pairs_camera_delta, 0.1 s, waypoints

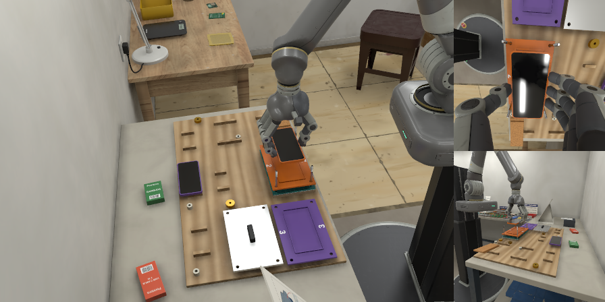R 170 -26 1305, 5 76 65, -99 13 -7, 66, tips 0 -46 176, 30 43 178, 0 43 178, -30 43 178. Base. Camera 966, -7 -76 -65

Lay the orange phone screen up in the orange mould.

position x=+1 y=+13 z=+11 rotation rx=+0.0 ry=+0.2 rz=+0.3 grip=-15 thumb thumb_x=+0 thumb_y=+11 thumb_z=-2 index index_x=+0 index_y=-7 index_z=-1 middle middle_x=+0 middle_y=-7 middle_z=-1 ring ring_x=+0 ring_y=-7 ring_z=-1 | base forward=+0 left=+0 turn_left=+0.0
